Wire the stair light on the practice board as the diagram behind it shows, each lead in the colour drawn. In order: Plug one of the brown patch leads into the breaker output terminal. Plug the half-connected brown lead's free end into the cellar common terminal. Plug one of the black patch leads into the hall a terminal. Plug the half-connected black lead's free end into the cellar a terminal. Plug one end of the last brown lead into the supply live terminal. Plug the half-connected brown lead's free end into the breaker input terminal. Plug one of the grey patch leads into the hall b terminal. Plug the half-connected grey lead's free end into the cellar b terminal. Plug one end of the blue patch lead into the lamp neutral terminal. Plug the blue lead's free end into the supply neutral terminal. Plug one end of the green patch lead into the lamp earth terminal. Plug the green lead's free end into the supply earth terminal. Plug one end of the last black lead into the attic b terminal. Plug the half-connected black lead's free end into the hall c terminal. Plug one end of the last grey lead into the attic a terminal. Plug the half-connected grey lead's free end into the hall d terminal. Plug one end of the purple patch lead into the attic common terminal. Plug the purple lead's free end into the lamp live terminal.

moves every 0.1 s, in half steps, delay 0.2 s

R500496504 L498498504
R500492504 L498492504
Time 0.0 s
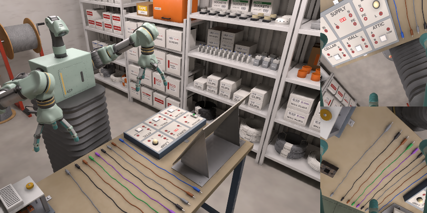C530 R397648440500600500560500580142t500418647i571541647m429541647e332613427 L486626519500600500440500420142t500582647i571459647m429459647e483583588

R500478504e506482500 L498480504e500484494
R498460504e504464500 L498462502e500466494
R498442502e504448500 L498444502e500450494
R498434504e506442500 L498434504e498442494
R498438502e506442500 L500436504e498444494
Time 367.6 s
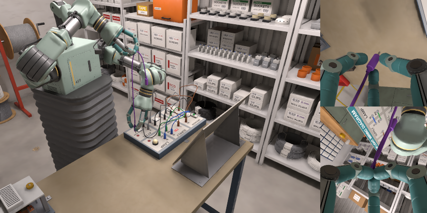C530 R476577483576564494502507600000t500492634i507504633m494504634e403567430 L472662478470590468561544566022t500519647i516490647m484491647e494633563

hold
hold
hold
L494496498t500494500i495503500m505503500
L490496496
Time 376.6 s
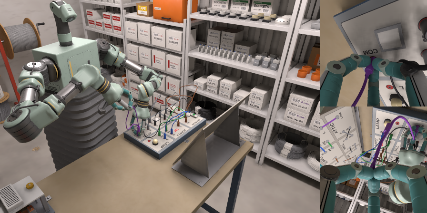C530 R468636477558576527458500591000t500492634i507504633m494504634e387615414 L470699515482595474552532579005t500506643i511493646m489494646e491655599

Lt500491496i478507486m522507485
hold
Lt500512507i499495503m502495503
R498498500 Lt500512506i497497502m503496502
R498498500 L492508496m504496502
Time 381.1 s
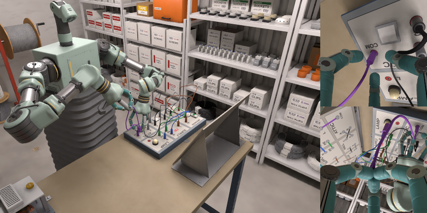C530 R468636477558576527458500591000t500492634i507504633m494504634e387615414 L471691518481595475552531580042t500530647i524486646m475487646e494650600

L540398500496508502500
L537402472494512504500
L535406442492516506500
L534406426492518506500
L534408418492518504500
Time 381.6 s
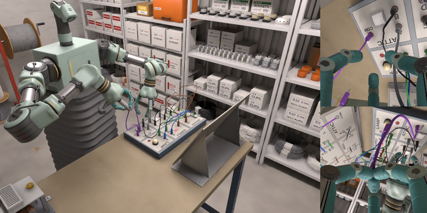C530 R468636477558576527458500591000t500492634i507504633m494504634e387615414 L480669520479594474554533577040t500528647i524486646m476486646e500636601

L532410418490518504500
L528416419490518504500
L522424421490518504500
L502450422492514504500
L484476429494510502500
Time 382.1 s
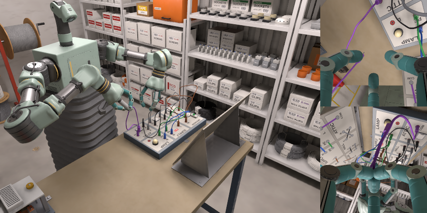C530 R468636477558576527458500591000t500492634i507504633m494504634e387615414 L488649502471592472563540567040t500528647i524486646m476486646e502621584

L473500443
L474510463
L483510483
hold
hold
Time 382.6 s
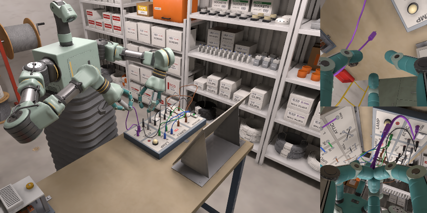C530 R468636477558576527458500591000t500492634i507504633m494504634e387615414 L485644486467590471567544560040t500528647i524486646m476486646e500616569

hold
hold
hold
hold
hold
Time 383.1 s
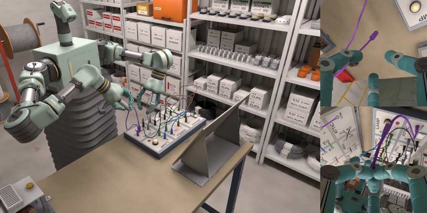C530 R468636477558576527458500591000t500492634i507504633m494504634e387615414 L485644485467590471567544560040t500528647i524486646m476486646e499617568

hold
hold
hold
hold
hold
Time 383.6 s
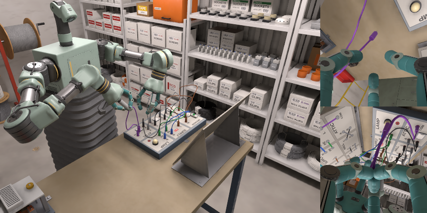C530 R468636477558576527458500591000t500492634i507504633m494504634e387615414 L485644485467590471567544560040t500528647i524486646m476486646e499617568

hold
hold
hold
hold
hold
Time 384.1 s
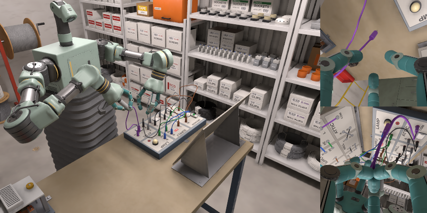C530 R468636477558576527458500591000t500492634i507504633m494504634e387615414 L485644485467590471567544560040t500528647i524486646m476486646e499617568

hold
hold
hold
hold
hold
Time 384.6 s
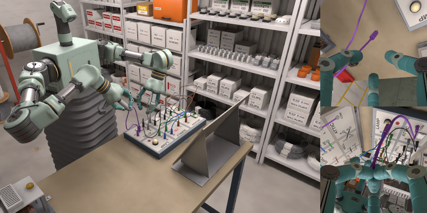C530 R468636477558576527458500591000t500492634i507504633m494504634e387615414 L485644485467590471567544560040t500528647i524486646m476486646e499617568

L490514502t500495500i496502500m504502500
L480532501
L468556500502500502500t500495500i496502500m504502500
L462570498t500498499i498501499m502501499
L462578492t500492497i490506496m510506496e481568489
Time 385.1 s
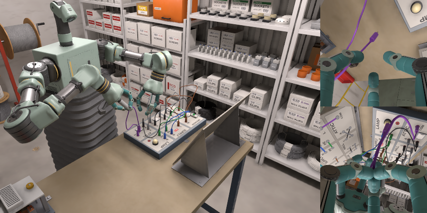C530 R468636477558576527458500591000t500492634i507504633m494504634e387615414 L483647485467590471567544560034t500525647i522488646m478487647e499619568

L465576488t500497499i497502499m503502499e481560487
L473560487t500491497i489506495m511506495e483546487
L482544491t500503502i503498502m497498502e487530489
L490522494
hold
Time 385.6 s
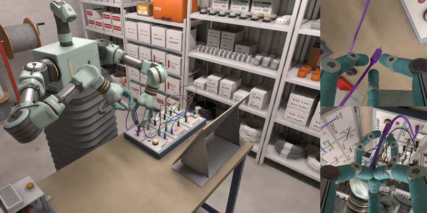C530 R468636477558576527458500591000t500492634i507504633m494504634e387615414 L476664483467590472566544561018t500517645i514492644m486492644e496631567

hold
hold
hold
hold
hold
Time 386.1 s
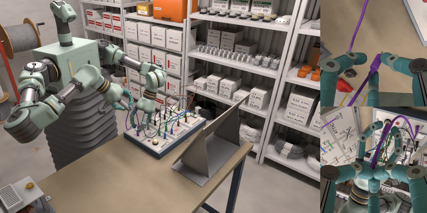C530 R468636477558576527458500591000t500492634i507504633m494504634e387615414 L475667482467590472566544561026t500521647i518490646m482489646e495634566

hold
hold
hold
hold
hold
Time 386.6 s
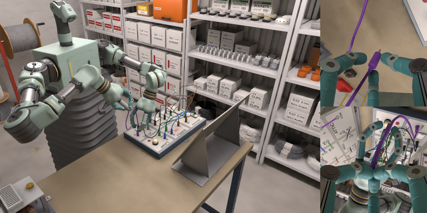C530 R468636477558576527458500591000t500492634i507504633m494504634e387615414 L475667482467590472566544561026t500521647i518490646m482489646e495634566

hold
hold
hold
Lt500499500
Lt500495500i497502501m503502501
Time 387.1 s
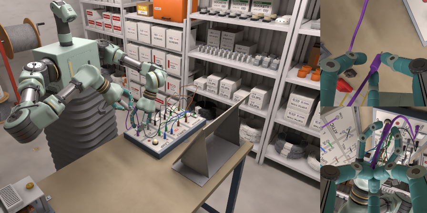C530 R468636477558576527458500591000t500492634i507504633m494504634e387615414 L475667482467590472566544561026t500521647i518490646m482489646e495634566

hold
Lt500495500i496502500m504503500
Lt500495500i495503500m505503500
Lt500495500i495503500m505503500
Lt500495500i495503500m505503500
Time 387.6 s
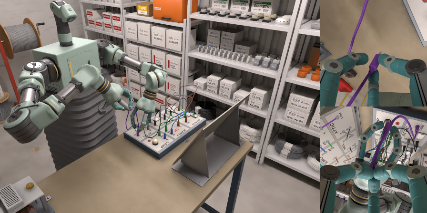C530 R468636477558576527458500591000t500492634i507504633m494504634e387615414 L475667482467590472566544561018t500516647i515491647m485491647e495634566

Li499501499m501501499
Lt500492495i489506493m511506493
Lt500485491i480512486m520511486
Lt500481488i474515481m526515481
Li475514482m525514482
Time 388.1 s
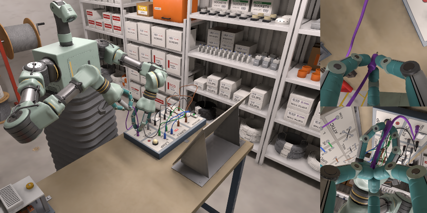C530 R468636477558576527458500591000t500492634i507504633m494504634e387615414 L475667482467590472566544561009t500511647i512493647m488493647e495634566

hold
Lm524513483
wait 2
Rt500506495m508494493
Rt500499497i499500496m501499496
Rt500487500i511507499m489506499
Rt500480500i518511500m481510500
Rt500482501i517510501m482510501
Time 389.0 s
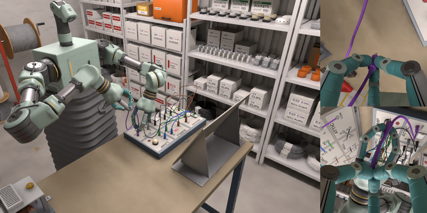C530 R468636477558576527458500591000t500491633i507504633m494504633e387615414 L475667482467590472566544561007t500510646i511495646m489495646e495634566

Li475512483m525512483
Rt500496500
Ri502501500
R498496502
R494492500 L498496506
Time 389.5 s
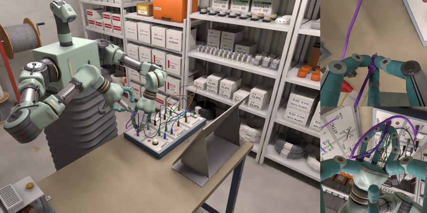C530 R468636477558576527458500591042t500470633i525514632m475515633e387615414 L475667482467590472566544561007t500510646i511494646m489494646e495634566

R486482497 L503496512502500498500
R469464489 L511496529504502496500
R451452478 L522498549508504494500
R430456463 L534502572509508490500
R416468452 L540510584513510485500
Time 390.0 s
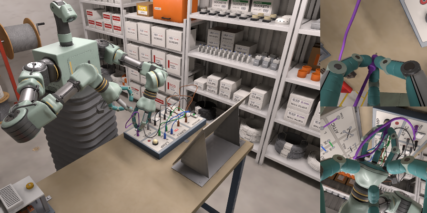C530 R466634476559576527458500591044t500470633i526515632m474515633e385613413 L476667483467591473567542561007t500510646i511494646m489494646e496633567

R409486444 L538530580513510483500
R413498444 L529552565513510485500
R432504455 L520572543511508487500
R452504468 L511580525510506492500
L505576512
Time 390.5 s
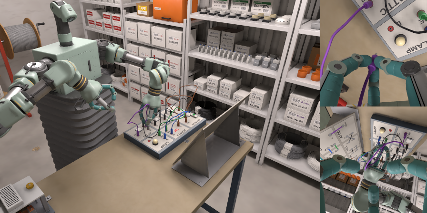C530 R448628465559576527458500591044t500470633i526515632m474515633e361610410 L484672500476595483575530559007t500510646i511494646m489494646e500630579

R492500496 L502566506
L500546502m525511483
L500528502
R498496504 L498512502
hold
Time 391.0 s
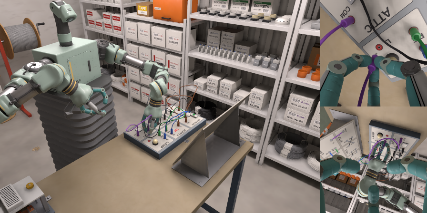C530 R442629460558576527458500591044t500470633i526515632m474515633e352610411 L486688503479597488577524558007t500510646i511494646m489494646e498637580

Li476514482m524514482
hold
hold
hold
hold
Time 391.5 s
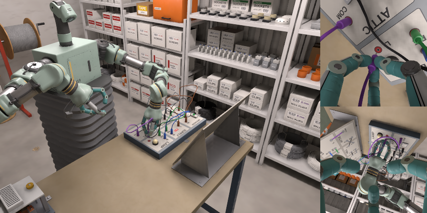C530 R442629460558576527458500591044t500470633i526515632m474515633e352610411 L485690503479597488577524559007t500510646i511495646m489495646e498638580

L498498502
L498502502
L498508502
L498510502500500498500
L498512502
L498512502
L500512502
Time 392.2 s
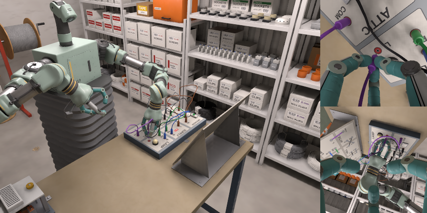C530 R442629460558576527458500591044t500470633i526515632m474515633e352610411 L485691502479597488577524559007t500510646i511495646m489495646e497639580

L500512502
L500512502
L498512504
L498512504
L498514504
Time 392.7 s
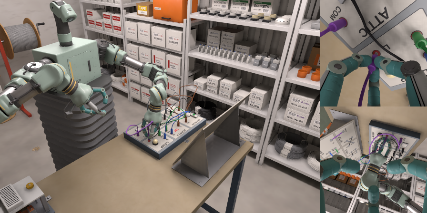C530 R442629460558576527458500591044t500470633i526515632m474515633e352610411 L486695502480597488578524559007t500510646i511495646m489495646e497640580

L498514506
L498516506
L498518508
L498522508
L496522508
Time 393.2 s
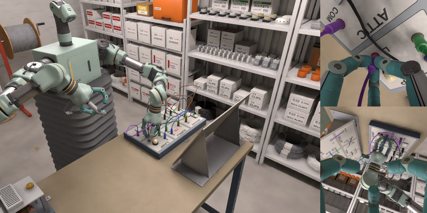C530 R442629460558576527458500591044t500470633i526515632m474515633e352610411 L485696502480597487578524558006t500509645i510494646m489494646e496642580

L496522508500500500500
L496522508
hold
hold
hold
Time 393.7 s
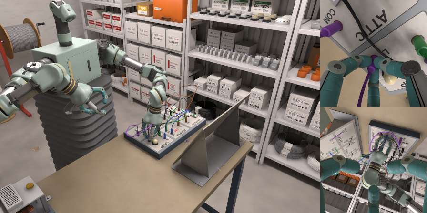C530 R441629460559576527458500591044t500470633i526515632m474515633e352610411 L486698503480597486578524558006t500509645i510494645m489494645e496643581

L496516506t500487492i479512486m521512486
L496510506t500499497i491505494m509505494
L496498506t500512501i506497500m495497500
L498482506t500517502i511494501m489494501
L502460508t500516503i513493502m489493502
L506440508t500508502i509495502
L510420508t500503501i503498501m497498501
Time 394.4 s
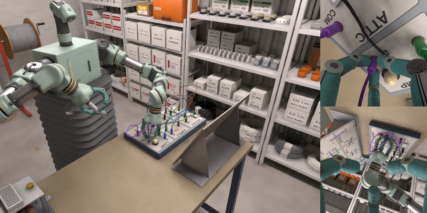C530 R442629460558576527458500591044t500470633i526515632m474515633e352610410 L485697503480597487578524558020t500518645i515492645m484492645e496642581

L514404503
L520386499m501500500
L522376497t500499500e517424485
Re502496500 L520370497e513424483
L514370499e511418481
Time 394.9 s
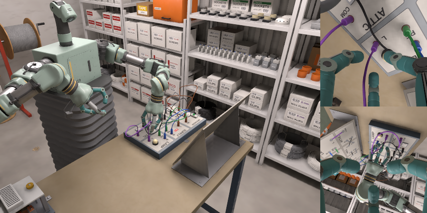C530 R442629460558576527458500591044t500470633i526515632m474515633e352610411 L488680504480597487578524558037t500527647i522487647m477487647e500631581

L508368500
L502370502
L500372502
L498378502
L498402504
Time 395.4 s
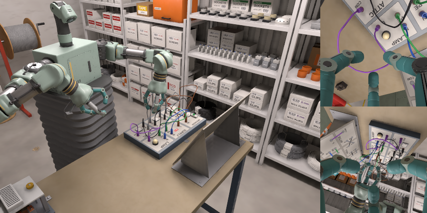C530 R442629460558576527458500591044t500470633i526515632m474515633e352610411 L492651503480597487578524558036t500526647i522487647m478487647e503612578

L498430504
L500464504
hold
hold
hold
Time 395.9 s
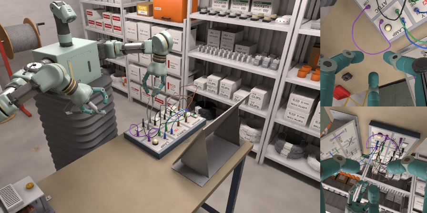C530 R442629460558576527458500591044t500470633i526515632m474515633e352610411 L492631503480597487578524558036t500526647i522487647m478487647e502597576

hold
hold
hold
hold
hold
hold
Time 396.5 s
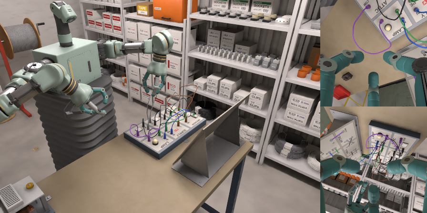C530 R442629460558576527458500591044t500470633i526515632m474515633e352610411 L492631503480597488578524558036t500526647i522487647m478487647e502597576

L498496504
hold
hold
hold
hold
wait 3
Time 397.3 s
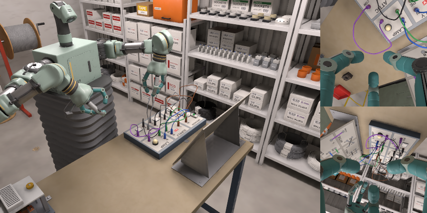C530 R442629460558576527458500591044t500470633i526515632m474515633e352610411 L492630503480597488578524558036t500526647i522487647m478487647e502597576

hold
hold
hold
hold
hold
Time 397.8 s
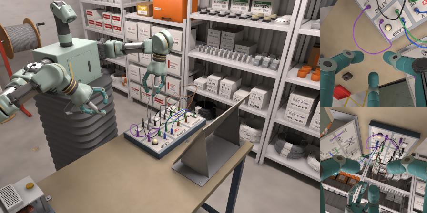C530 R442629460558576527458500591044t500470633i526515632m474515633e352610411 L492630503480597488578524558036t500526647i522487647m478487647e502597576

done
